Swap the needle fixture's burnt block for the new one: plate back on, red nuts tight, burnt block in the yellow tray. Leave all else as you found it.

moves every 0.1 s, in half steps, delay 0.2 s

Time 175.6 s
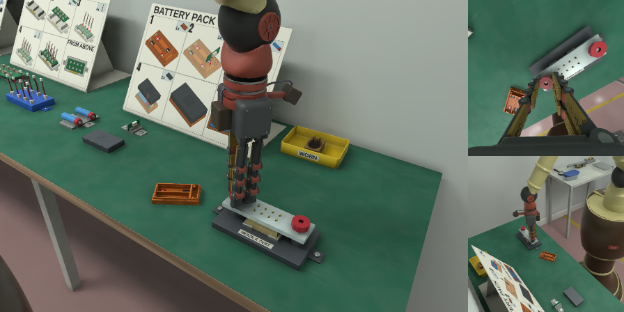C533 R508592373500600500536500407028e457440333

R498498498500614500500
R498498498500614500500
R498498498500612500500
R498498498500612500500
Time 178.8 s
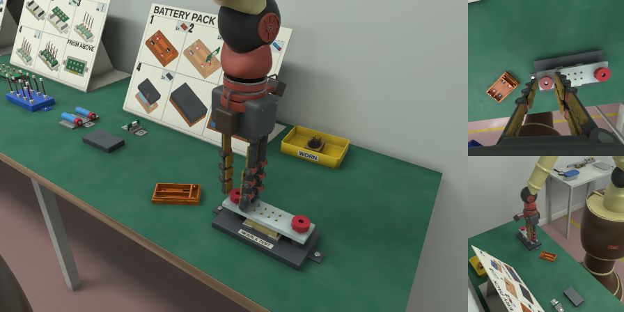C533 R508592373500600500577500436037e457440333

hold
R500498498502454500500
R500498498502408500500
R500496496500388500500
R498496496500386500500
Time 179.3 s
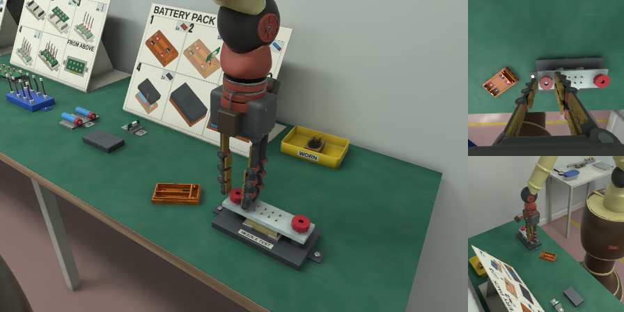C533 R508592373500600500593500463037e458440333

R498496498500386500500
R498496498500388500500
R500496498500388500500
R500496498500386500500
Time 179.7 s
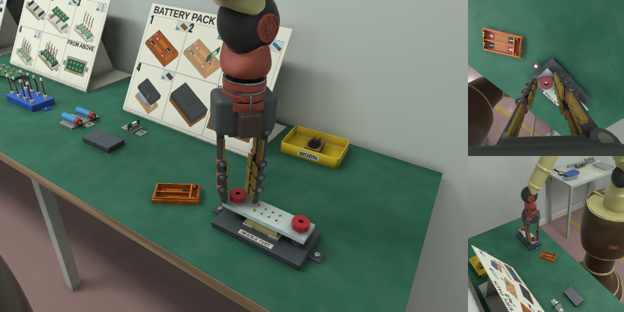C533 R508592373500600500590500544037e457440333

R500498498500386500500
R498498498500388500500
R498496496500388500500
R498496496500386500485
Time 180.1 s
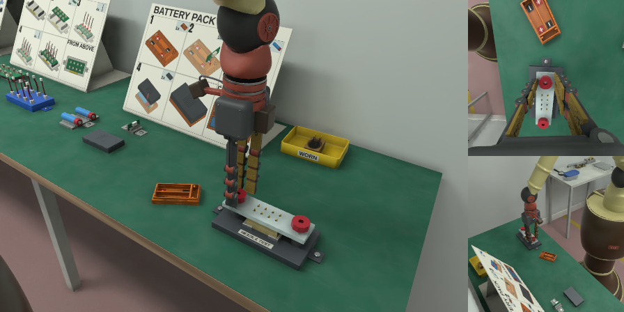C533 R508592373500600500528500596037e457440334

R500496498500386500500
R500498498500394502500
R500496498500436502500
R498496498500486500500
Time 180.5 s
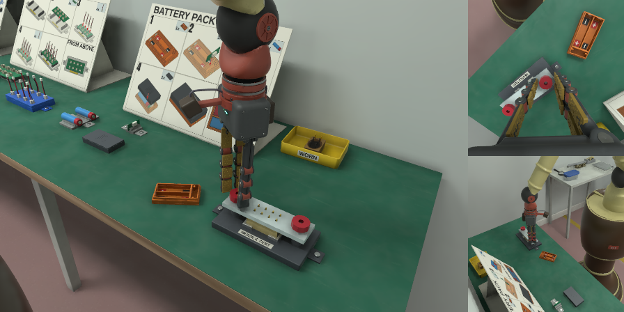C533 R508592373500600500449500586037e458440333

R498496498500544498500
R496496498500588500500
R496496498500610500500
R496496498500616500493
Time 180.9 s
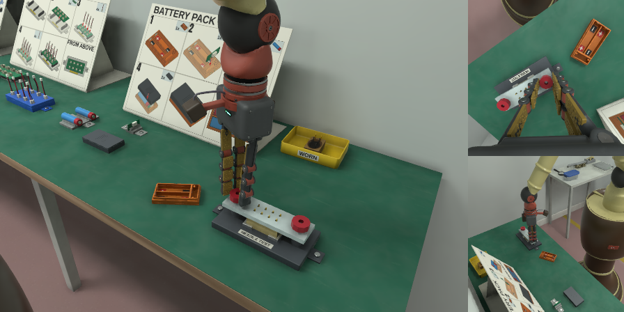C533 R508592373500600500469500595028e458440333

R498496498502616500504
R498496500500616500500
R498496500500614500500
R498496500500612500500
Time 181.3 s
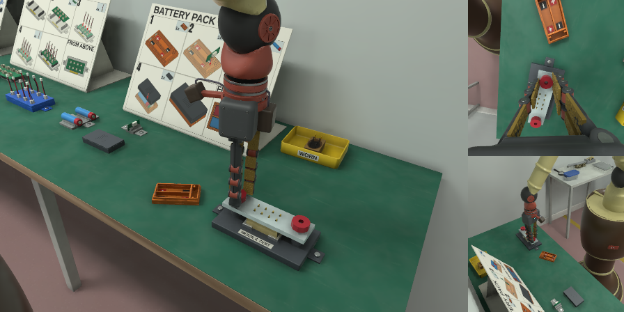C533 R508592372500600500550500587028e458441333

R498496500502608500500
R498496500500600498500
R498496500500584498500
R500496500502568500500
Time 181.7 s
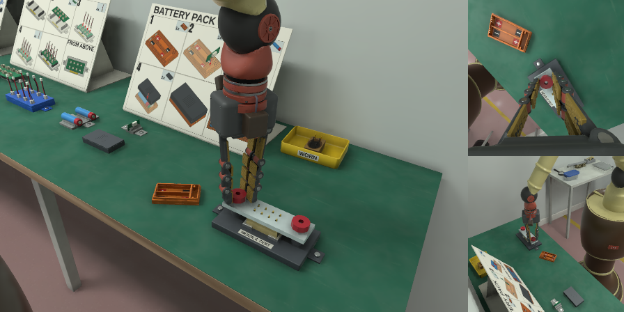C533 R508592372500600499596500528028e458441334

R500496500502554500500
R500496500502540500500
R500496498500522498500
hold
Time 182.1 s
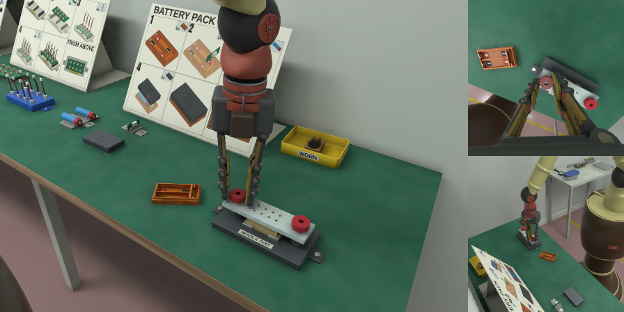C533 R508592373500600500599500488028e458441333

hold
hold
hold
R500496498500526500500
R500496498500546500500
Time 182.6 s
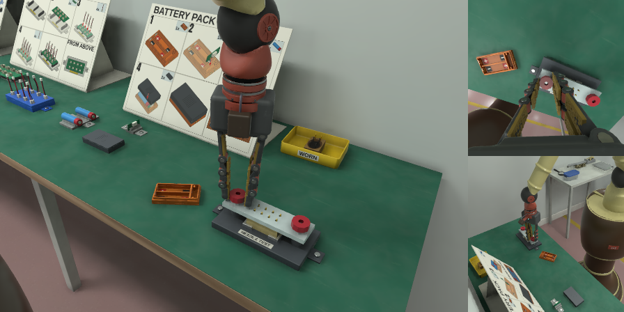C533 R508592373500600500599500485027e458440333

R500496496500536500500
hold
hold
R498496498500502498516
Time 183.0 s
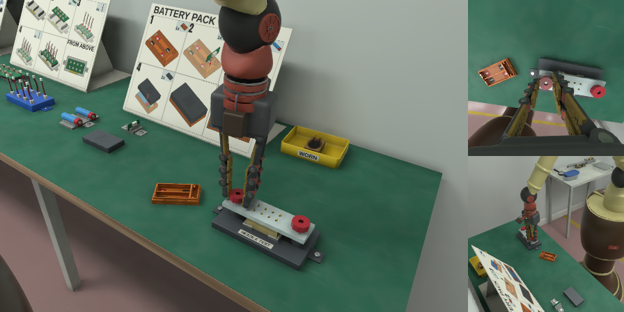C533 R508592373500600500593500464028e458441333

hold
hold
hold
hold
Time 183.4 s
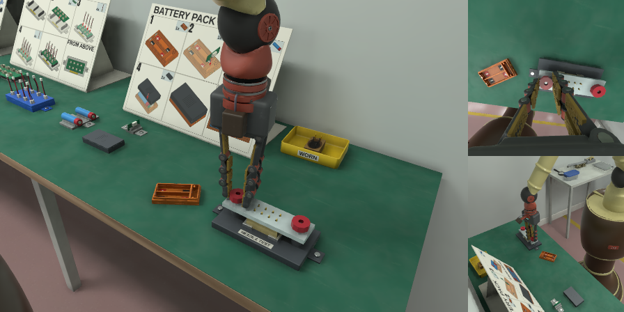C533 R508592373500600500593500464028e457440333

hold
hold
R500498496
R500496496
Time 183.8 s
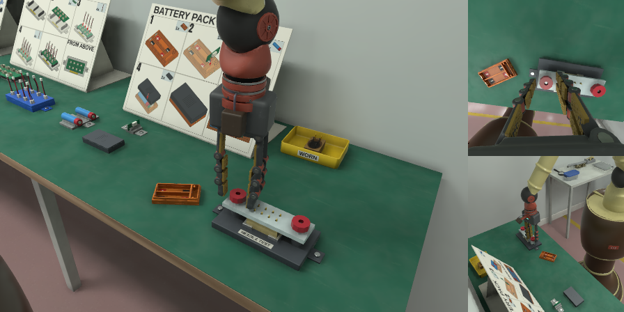C533 R508592373501600500593499463044e457440334

R498490498
R498482498502500500536
R498464498
R498448496
R496432494
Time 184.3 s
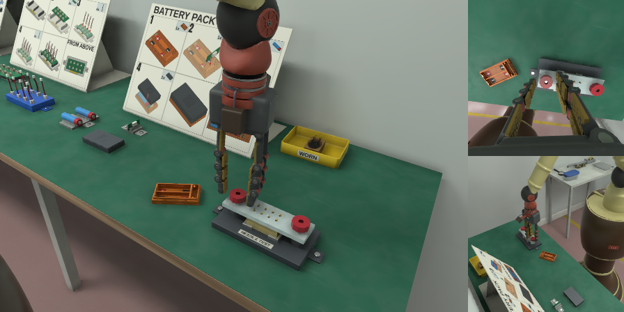C533 R508589373501600500593500464044e456438332

R491426491
R481422483
R470426476
R464430473
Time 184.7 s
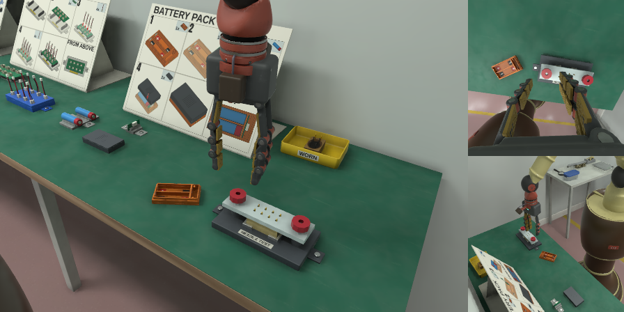C533 R506574371501600501593499463068e448430326

R464436473498500502500
R472450478
R483468485
R491484491
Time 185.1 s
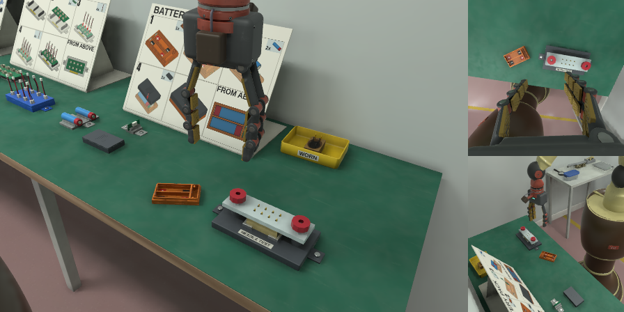C533 R499561366501600500593499463080e438422318

hold
hold
hold
hold
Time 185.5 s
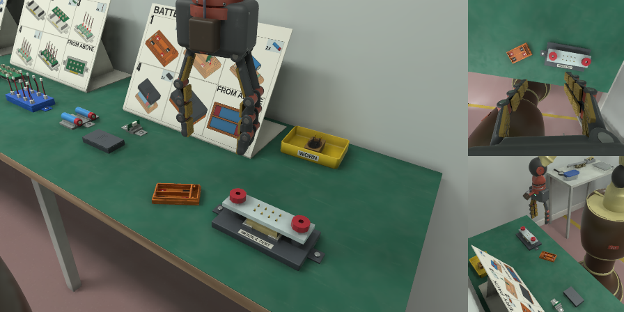C533 R498560365500600500593500463080e436422317

hold
hold
hold
hold
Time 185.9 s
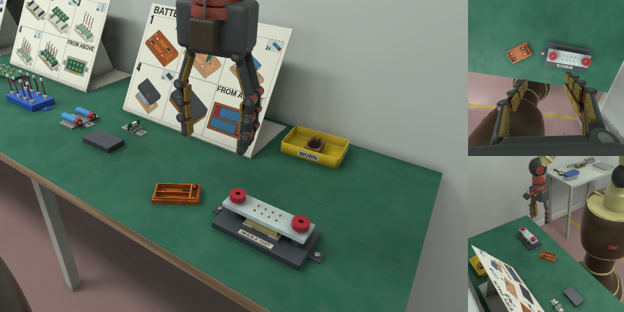C533 R498560365500600500593500463080e436422317

hold
hold
hold
hold
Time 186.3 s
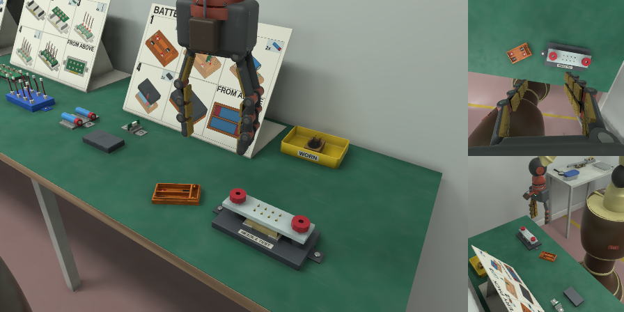C533 R498560365500600500593500463080e436422317

done
